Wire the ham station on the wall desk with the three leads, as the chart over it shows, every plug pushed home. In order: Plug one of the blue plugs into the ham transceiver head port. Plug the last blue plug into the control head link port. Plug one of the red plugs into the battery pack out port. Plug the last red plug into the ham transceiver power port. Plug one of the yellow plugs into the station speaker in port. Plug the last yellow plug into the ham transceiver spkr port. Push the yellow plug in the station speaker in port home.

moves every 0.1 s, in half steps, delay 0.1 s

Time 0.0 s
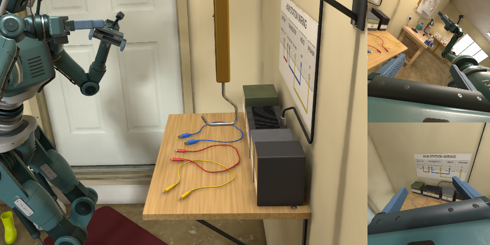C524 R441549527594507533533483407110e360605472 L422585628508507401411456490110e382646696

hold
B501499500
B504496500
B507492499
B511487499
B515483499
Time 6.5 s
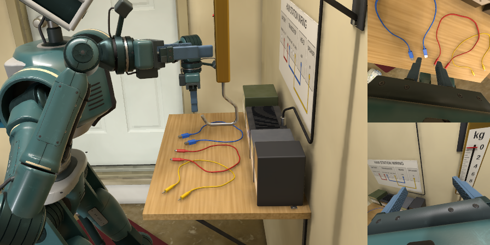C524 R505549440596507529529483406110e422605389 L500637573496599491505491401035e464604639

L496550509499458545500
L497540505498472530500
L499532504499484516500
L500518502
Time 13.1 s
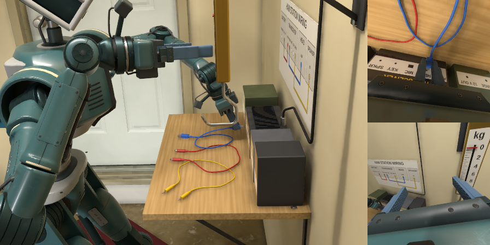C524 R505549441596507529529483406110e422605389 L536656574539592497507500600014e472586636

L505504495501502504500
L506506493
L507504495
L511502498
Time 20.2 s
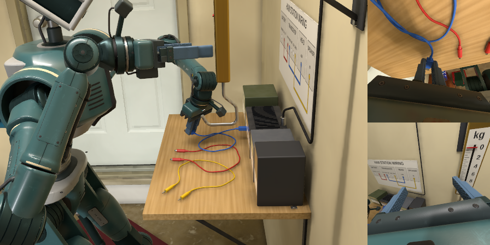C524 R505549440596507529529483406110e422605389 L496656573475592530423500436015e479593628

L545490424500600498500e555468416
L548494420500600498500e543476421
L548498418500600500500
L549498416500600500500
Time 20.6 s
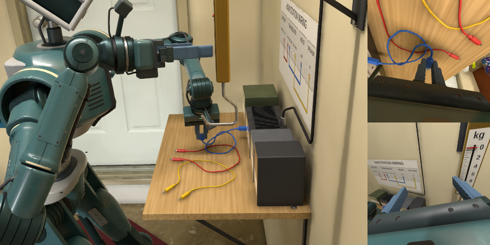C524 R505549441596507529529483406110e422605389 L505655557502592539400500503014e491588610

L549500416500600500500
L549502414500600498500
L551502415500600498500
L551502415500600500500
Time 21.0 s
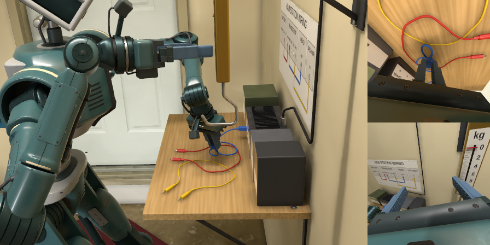C524 R505549441596507529529483406110e422605389 L515655539527592528427501568014e496585597

L551504417500600500500
L549504425500592498500
L544504438500580498500
L538502457500556500500
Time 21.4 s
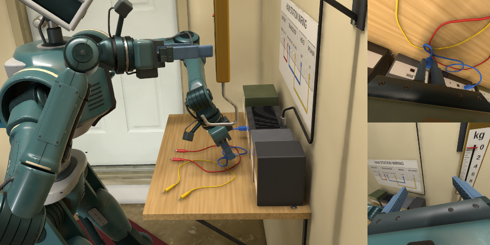C524 R505549440596507529529483406110e422605389 L524656524539592508480500598014e497583591

L533502472500532500500
L521500486500514500500
hold
hold
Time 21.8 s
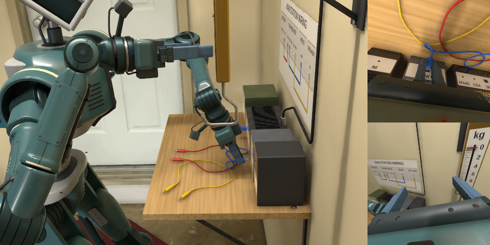C524 R505549440596507529529483406110e422605389 L531656517539592497508500600014e498584590

hold
L502500502500500502500
L503502503499500506500
L507502504500500508500
L510502502501500506500
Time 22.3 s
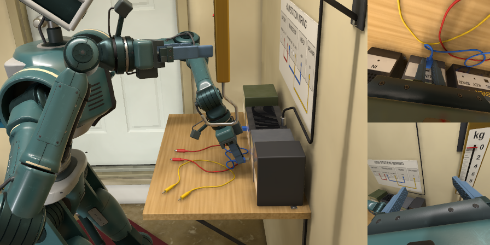C524 R505549440596507529529483406110e422605389 L532656517538592496508501600014e498584590

L510502500
L511500498
L513500499
L514500501500500498500
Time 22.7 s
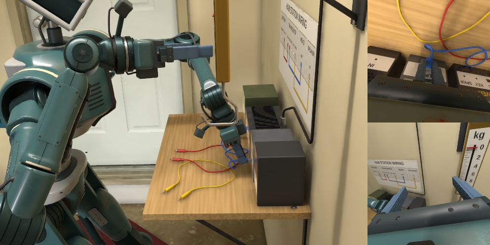C524 R505549440596507529529483406110e422605389 L533657517535594497508501600014e498584590

L516500499
L518500500
L518500500
L523500499499498496500
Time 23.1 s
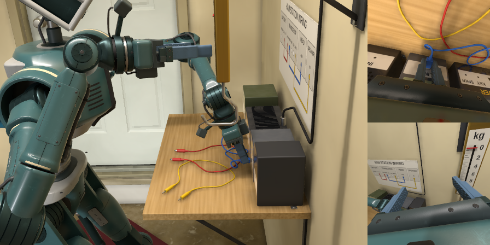C524 R504549441596506529529483406110e422605389 L535657517535594497509500600014e498584589

L525502499
L516500499499500496500
L508500502
L502500500500500498500
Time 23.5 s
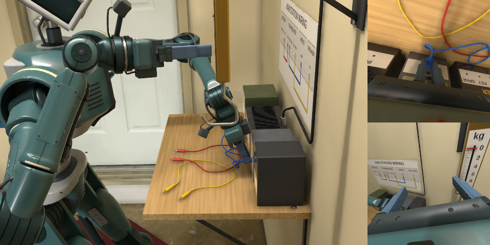C524 R504549441596506529529483406110e422605389 L536657517535594497508500600014e498584589

L500500502
hold
hold
L500500500500500500517
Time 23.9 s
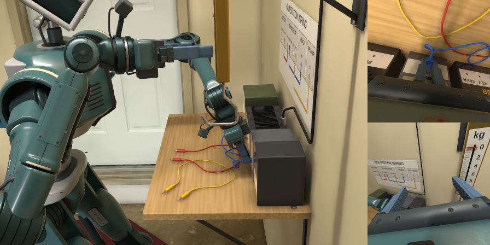C524 R505549440596507529529483406110e422605389 L536657517536593497508500600014e498584589

hold
hold
hold
L498498500
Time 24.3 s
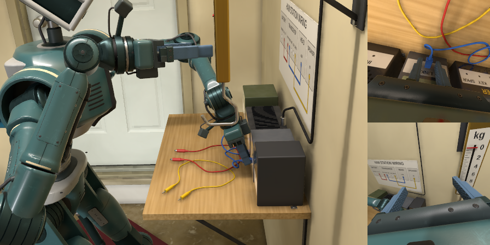C524 R505549441596507529529483406110e422605389 L536657517536593497508500600031e498584589

L493480503
L489458506500496500500
L476436517498470500500
L460426532498440500500
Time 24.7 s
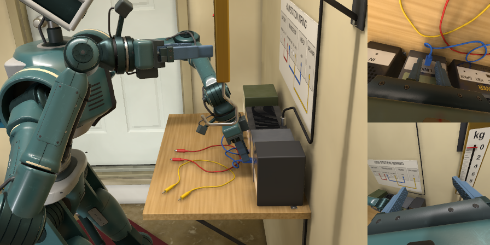C524 R505549440596507529529483406110e422605389 L535654517536593497508500600031e498582590

L450434544500418500500
L445450547500408502500
L444468549500402502500
L444478551502400500500
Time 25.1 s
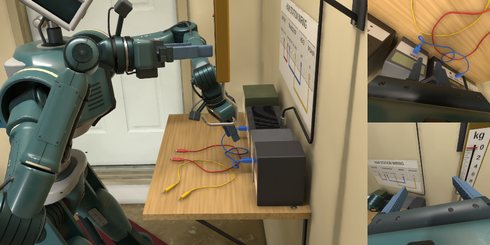C524 R505549440596506529529483406110e422605389 L526639526533593515456501590031e497575591

L442488551502400500500
L442494549500400500500e496482509
L442502549500400502500e493470515
L443504547502400502500e491472523
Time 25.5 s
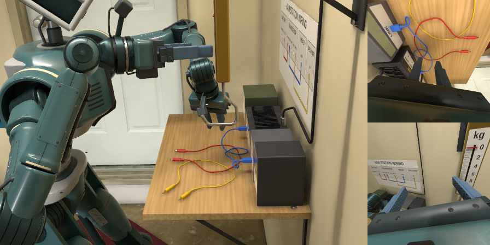C524 R505549440596507529529483406110e422605389 L514636536515593533408501539031e496573592

L444512543502402502500e491494533
L446516542500402500500e488506545
L446524542500402502500e487518552
L447528538500400502500e480518563
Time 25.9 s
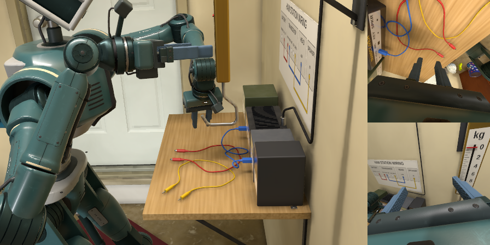C524 R505549440596507529529483406110e422605389 L502638546489593535405500470031e494570599

L450538534502400502500
L454548533502404502500
L464556527500414502500e469546567
L471562520500428500500
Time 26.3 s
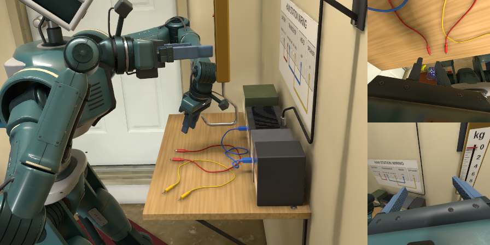C524 R505549440596507529529483406110e422605389 L492645553468593520448500415031e489575613

L483556513500456500500
L492544507500482500500
L498526502
hold
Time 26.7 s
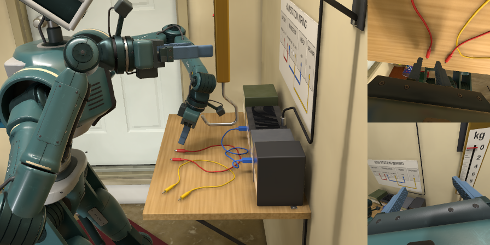C524 R505549441596507529529483406110e422605389 L487657557462592507480500402031e485583621

hold
hold
L493522505
L486544509502502500500
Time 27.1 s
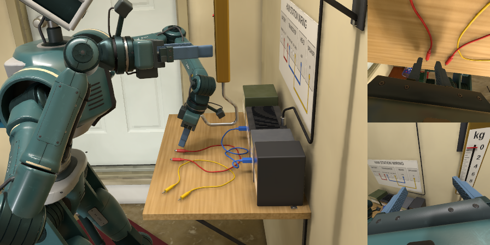C524 R505549441596507529529483406110e422605389 L487658556462592507480500402031e485583621

L488544508
L495530503
L498514500
hold
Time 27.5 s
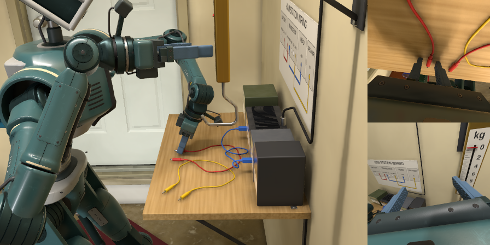C524 R505549441596507529529483406110e422605389 L485665558462592508479500402031e485587620

hold
L500502500500500500469
hold
hold
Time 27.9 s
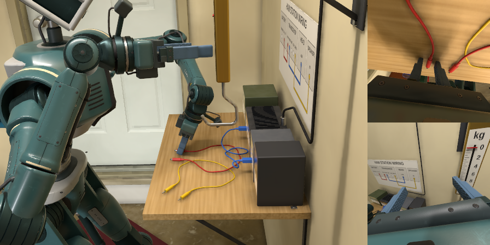C524 R505549440596507529529483406110e422605389 L485666557462592508479500402024e485587620

hold
hold
hold
L502498502500502500500
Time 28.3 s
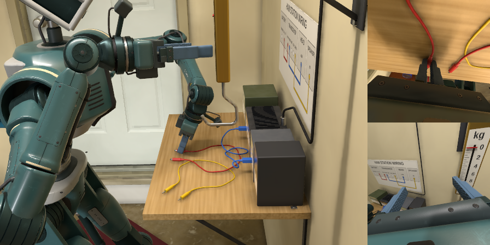C524 R505549440596507529529483406110e422605389 L485666557462592508479500402009e485587620

L506480510500508500500
L515460517502520500500
L527454536502552500500
L540460554502582500500e503466495
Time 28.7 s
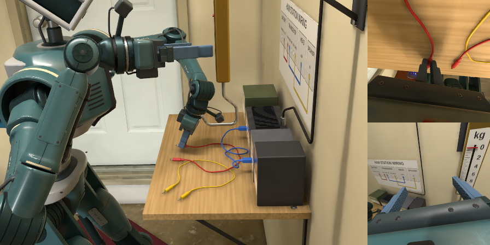C524 R505549441596507529529483406110e422605389 L486662560463592511473500404009e485585621

L550472564500598500500e498468502
L554480565502604500500e494474507
L556486565502604500500e489482514
L558488564502602500500e480480526
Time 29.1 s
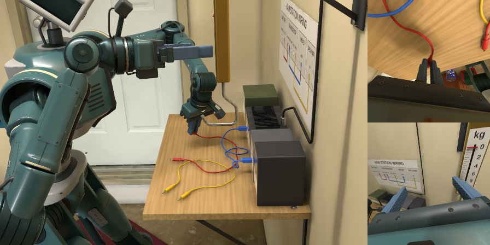C524 R505549441596506529529483406110e422605389 L498655573480592533415500448009e485580622

L560494564502604500500e472486535
L562496562502604500500e462488545
L563498559500604500500e455490548
L564500557500604500500e446494552
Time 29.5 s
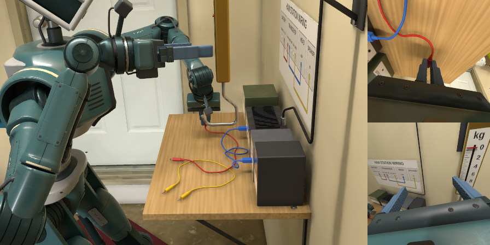C524 R505549440596507529529483406110e422605389 L511654586507592538402500520009e479576628

L562502554502602500500e439500554
L562504552502602500500e433506555
L561502548500602500500e432508551
L560504544500598500500e443510539
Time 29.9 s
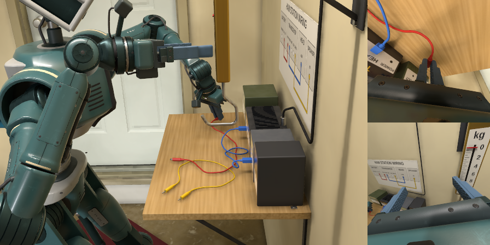C524 R505549440596506529530483406110e422605389 L524655597531592523441500581009e467576639

L558504537502590498500e455518529
L553504532502580498500
L544502522502558498500
L536500512500534498500
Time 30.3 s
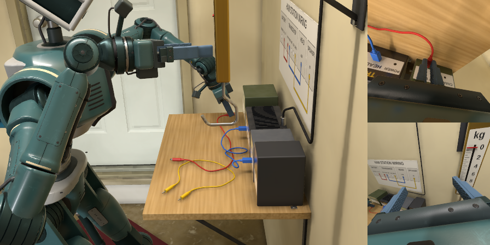C524 R505549441596507529529483406110e422605389 L535656604538592501498500600009e457579646

L522500505500516500500
hold
hold
hold
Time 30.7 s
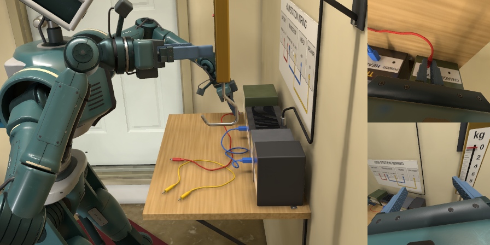C524 R505549441596507529529483406110e422605389 L539656605539592497508500600009e458579645

hold
hold
L502502498501500504500
L504502499500500508500
L507502497
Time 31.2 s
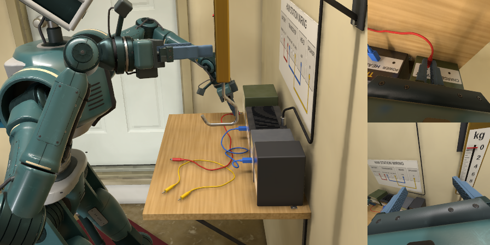C524 R504549441596506529529483406110e422605389 L539656605537593497508500600009e459579645

L508500500
L510500500
L512500501
L513500499
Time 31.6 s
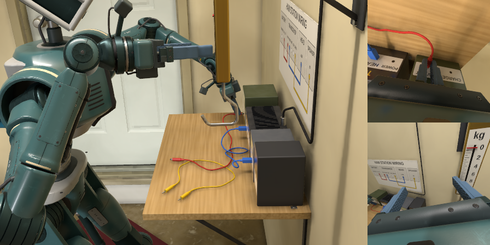C524 R505549441596507529529483406110e422605389 L541656605535594497508500600009e461579644

L515500497500500498500
L517500497
L521502498499500496500
L521500498499500496500
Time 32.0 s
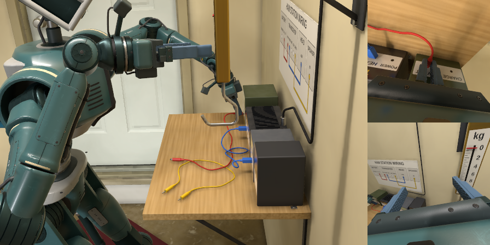C524 R504549441596506529529483406110e422605389 L542656605534594498508500600009e463579643

L515500497
L504498499500500498500
L498498500
L496498499500500500500
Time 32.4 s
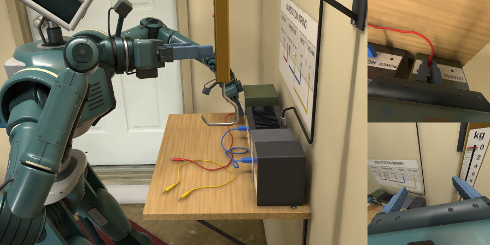C524 R505549441596507529529483406110e422605389 L543657605535594498508500600009e463579642

hold
hold
L496498499500500500522
hold
hold
